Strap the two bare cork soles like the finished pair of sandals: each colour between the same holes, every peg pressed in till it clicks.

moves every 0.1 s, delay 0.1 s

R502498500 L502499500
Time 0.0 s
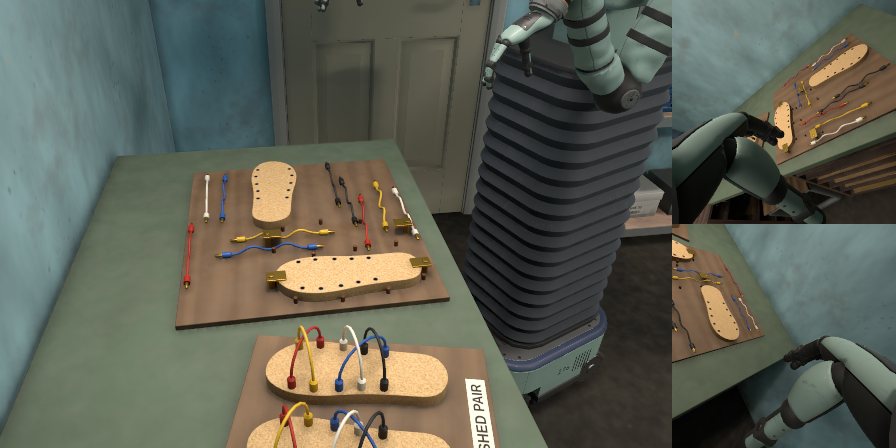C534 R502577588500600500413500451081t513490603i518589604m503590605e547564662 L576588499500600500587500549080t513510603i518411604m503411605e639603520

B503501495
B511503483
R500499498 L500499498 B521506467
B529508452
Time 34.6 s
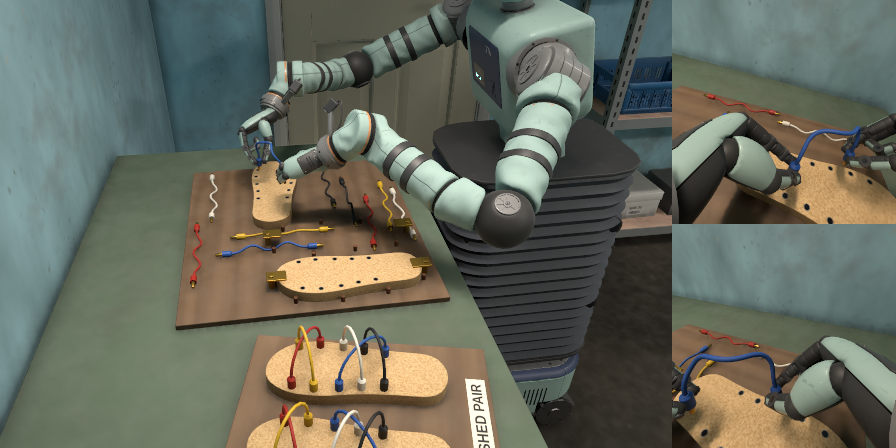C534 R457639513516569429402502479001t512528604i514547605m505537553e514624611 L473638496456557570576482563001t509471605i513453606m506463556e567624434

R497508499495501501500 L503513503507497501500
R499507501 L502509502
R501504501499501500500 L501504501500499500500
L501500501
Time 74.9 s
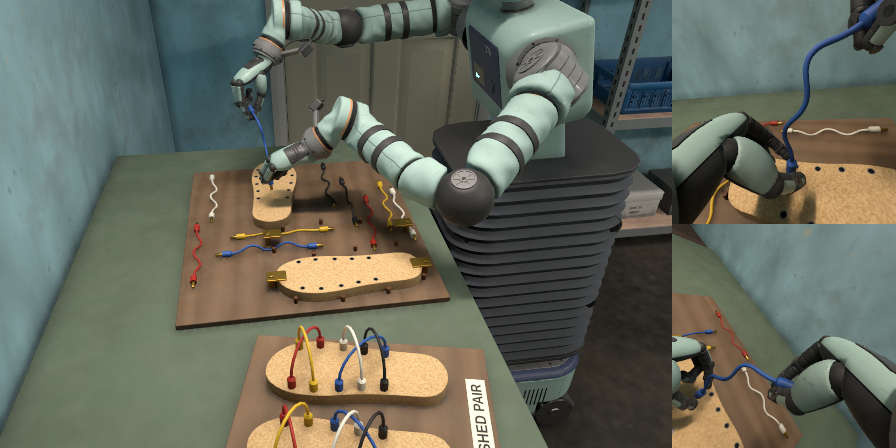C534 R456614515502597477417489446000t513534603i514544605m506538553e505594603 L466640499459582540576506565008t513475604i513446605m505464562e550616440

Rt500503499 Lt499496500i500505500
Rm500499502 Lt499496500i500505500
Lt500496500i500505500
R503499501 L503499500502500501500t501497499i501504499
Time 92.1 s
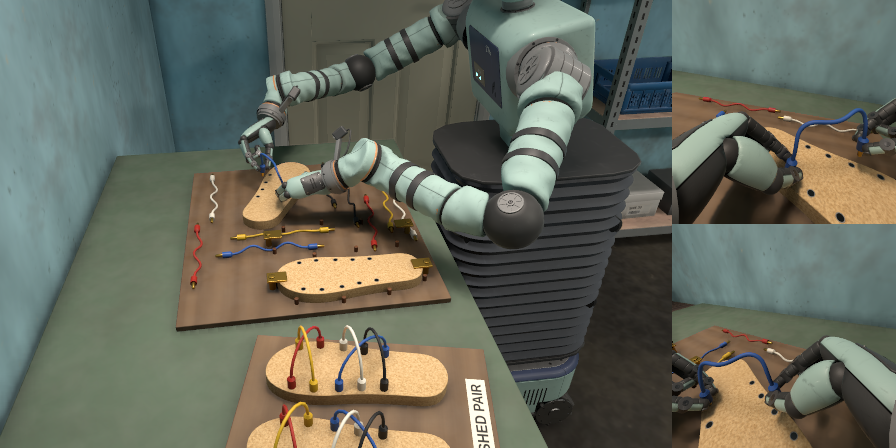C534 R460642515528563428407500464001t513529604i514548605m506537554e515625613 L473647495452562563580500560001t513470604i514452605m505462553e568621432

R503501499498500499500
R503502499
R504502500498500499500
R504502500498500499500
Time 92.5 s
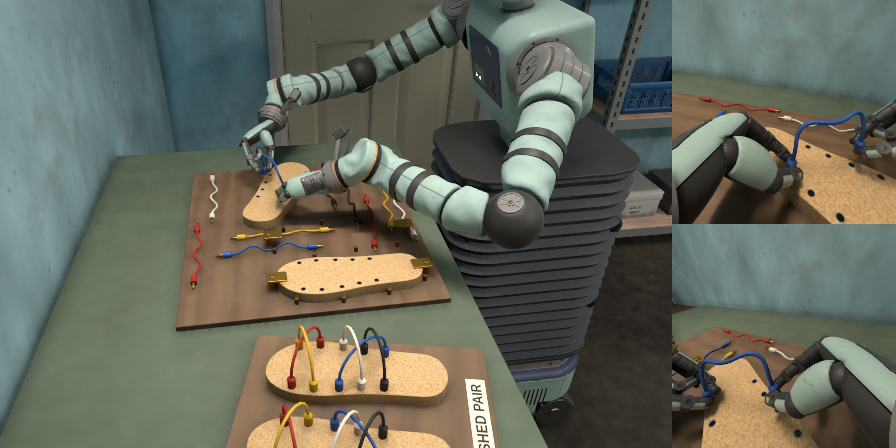C534 R460644514529561426407500464001t513529604i514548605m506537554e516627613 L473647495453562563580500560001t513470604i514452605m505462553e568621432

R503502499498499499500
R502502500497500499500
R501503502496500499500
R500503503494500498500
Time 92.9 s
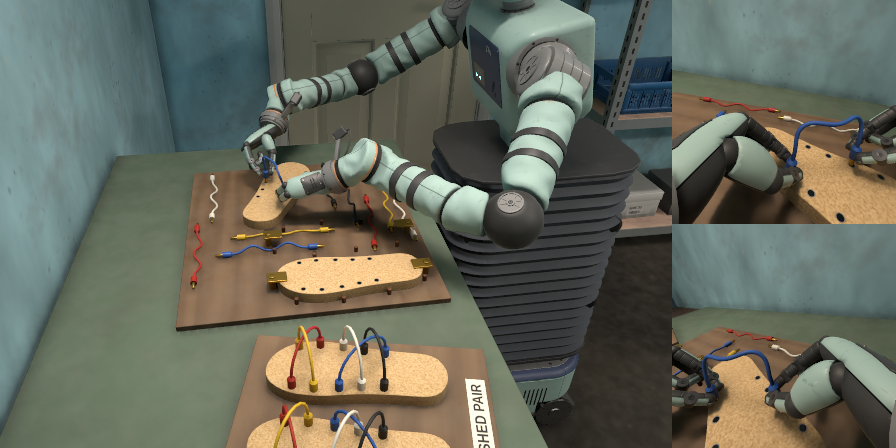C534 R461645514530558424407500463001t513529604i514548605m506537554e517629613 L473647495453562563580500560001t513470604i514452605m505462553e568621432

R500502504491500497500
R501502504491500497500
R501501503493500497500
hold
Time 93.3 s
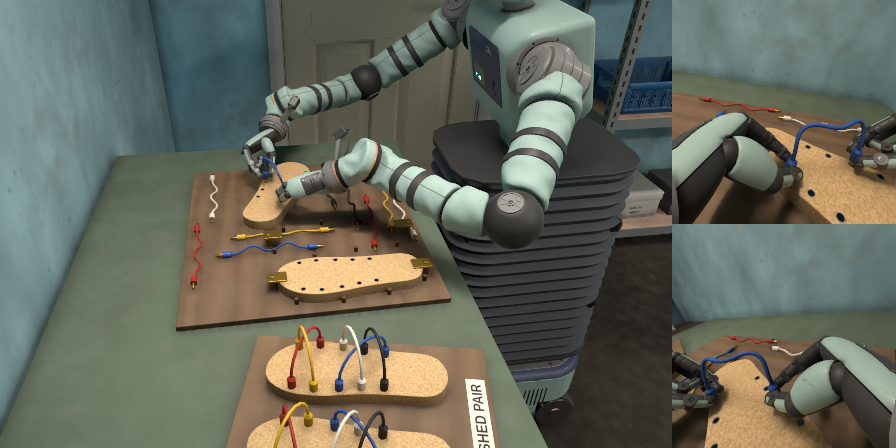C534 R461646515532547418407500463001t513529604i514548605m506537554e520633613 L473647495452562563580500560001t513470604i514452605m505462553e568621432

R501500501
hold
hold
R501500501 L501499501
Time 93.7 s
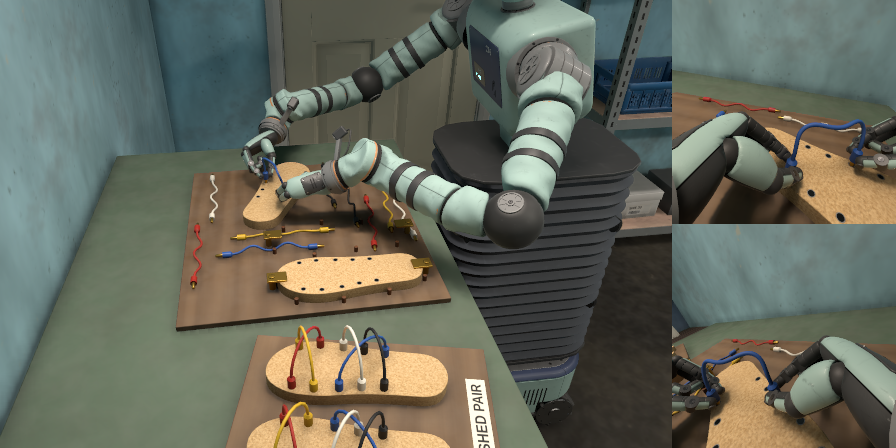C534 R461647515533545417407500463001t513529604i514548605m506537554e520633612 L473647495452562563580500560001t513470604i514452605m505462553e568621432

R501501501
R501502501 L501500500
R501503502 L501500500
R501502502
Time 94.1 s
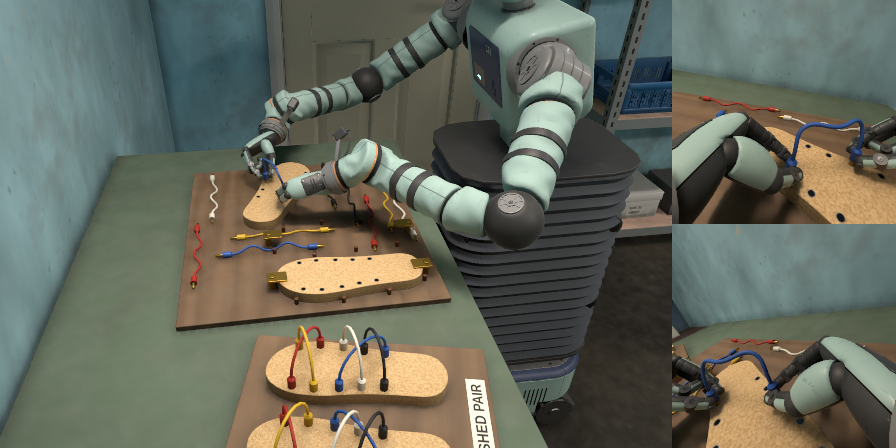C534 R461648515533545417407500463001t514529604i514548605m506537554e520633612 L473647495452562563580500560001t514470604i514452605m505462553e568621432

hold
R501500501500500500500
hold
Lt500489496
hold
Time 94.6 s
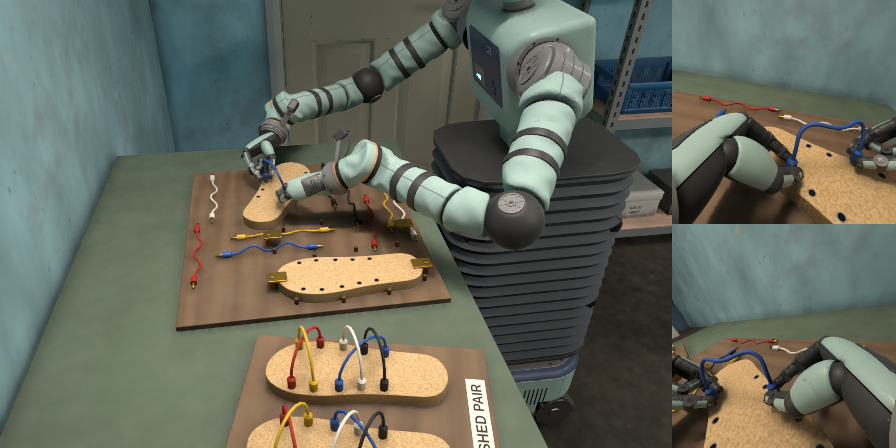C534 R461648515533545417407500463001t514529604i514548605m506537554e520633612 L473647495452562563580501560001t514470604i514452605m505462553e568621432

Rt500509497i501492497m500501499 Lt500492498i501509497
Rt500503499i500497499m500500499 Lt500497499i500503499
Rt500499500i500501500m500499500 Lt500501500i500499500
Rt500499500i500501500m500499501
Rt500498500i500502500 Lt500502500i500498500
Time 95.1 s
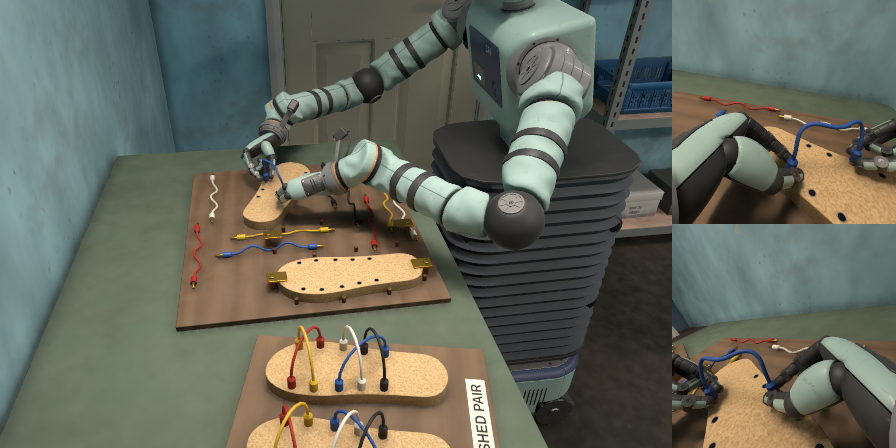C534 R461648515533545417407500463003t515528605i514550606m506537553e520634612 L473648495453562563580500560003t514472604i513451605m505462553e568621432

Rt500498500i500502500 Li500498500
hold
Ri500502500m500500501
Rt499500500m500500503 Li500498500m500500503
R501497501i499501500 L501497501m500501505
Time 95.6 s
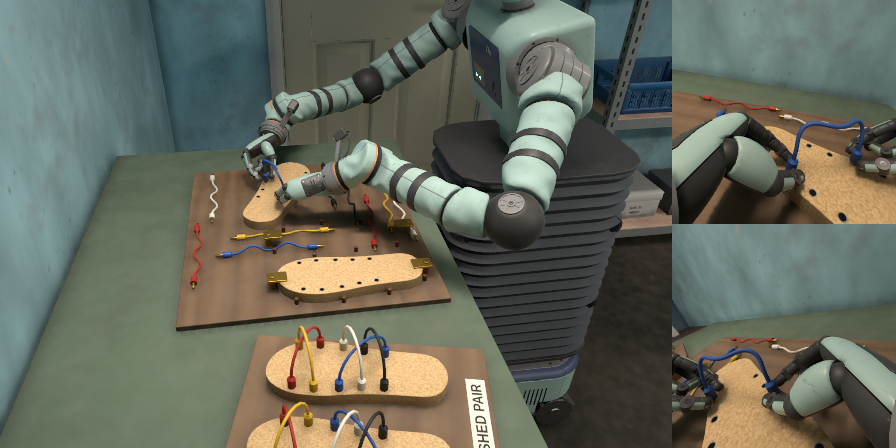C534 R461648515533545417407500463006t514526604i514552605m506537554e520634612 L473648495452562563580500560005t513474604i514449605m505462553e568621432

R501496501 Li499498500m500503505
R501494500t499500500m499500505 L501495501t499501500m500501505
R501492500t499503500i500497500m499500506 L501492501t499498500i500503500m500500505
R502491500t499505500i501495500 L500490500t499496500i500505500
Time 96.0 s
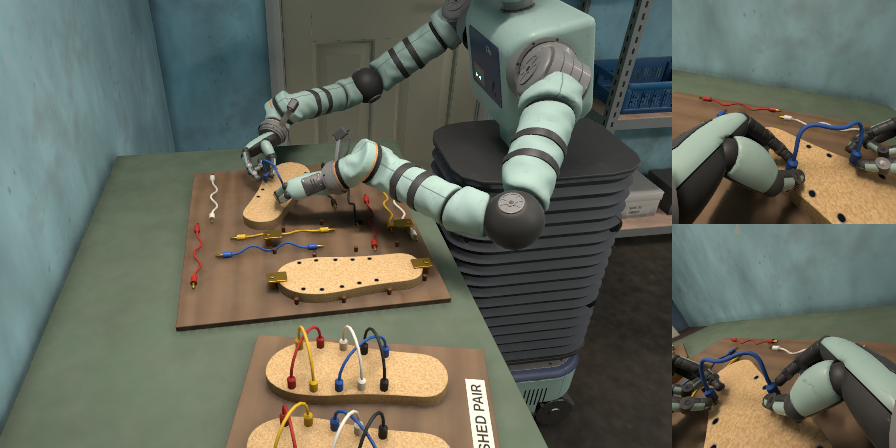C534 R460647514533545417407500463006t513526605i513553606m505536559e520633612 L473646495452562563580501560005t513474604i513447605m505464559e568620432

R502490499i501494500 L500490500i501505500e496492498
R501492500t500499500i501494500 L501492500t500501500i501506500
R501495500t500498500i500494500 L501495501501500500500t500502500i501505500
R501496500t500502499i500496499 Li500506499
